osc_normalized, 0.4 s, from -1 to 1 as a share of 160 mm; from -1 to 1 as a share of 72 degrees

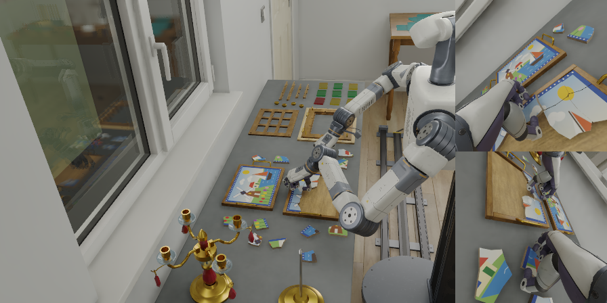R 424 -250 4, 10 -9 -99, 65 76 -1, 25, tips 16 19 107, 16 75 108, 6 44 63, -10 42 56, -22 42 51. L 512 -20 15, 1 -1 -100, -100 6 -1, 24, tips 17 -20 107, 17 -73 108, 6 -45 63, -10 -43 56, -22 -42 51. Base. Camera 313 1415 1126, 27 -81 -53, -96 -26 -9

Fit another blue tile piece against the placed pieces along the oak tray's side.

[0.000, 0.000, 0.000, 0.000, 0.000, 0.000, 0.78, 0.000, 0.000, 0.000, 0.000, 0.000, 0.000, 0.000, 0.000, 0.000, 0.000, 0.000, 0.000, 0.000, 0.000, 0.000, -0.002, 0.010, -0.001, 0.045, -0.001, -0.002, 0.82, 0.000, 0.000, 0.000, 0.000, 0.000, 0.000, 0.000, 0.000, 0.000, 0.000, 0.000, 0.000, 0.000, 0.000, 0.000, 0.000, 0.000, 0.000]
